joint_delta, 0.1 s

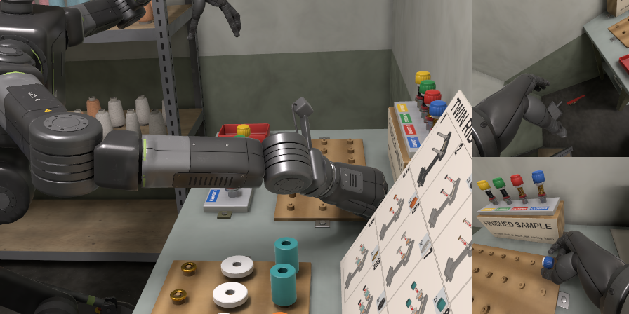R joints 83 67 -81 69 -56 34 -168, 644 -411 31, 20 68 -71, 96 -28 0, 21, tips 15 22 124, 15 72 126, 6 43 74, -10 40 66, -22 39 60. L joints 96 61 -55 123 73 -98 55, 468 251 196, 0 0 -100, -100 0 0, 96, tips 15 12 123, 21 -106 124, 4 -106 125, -13 -107 122, -28 -104 102. Torso joints 177. Base. Camera 363 -1309 508, 8 92 -39, 99 -12 -7

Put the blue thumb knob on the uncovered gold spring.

R495499501498502498497501t500500501i500500500m500500500r500500500l500500500 B500500500
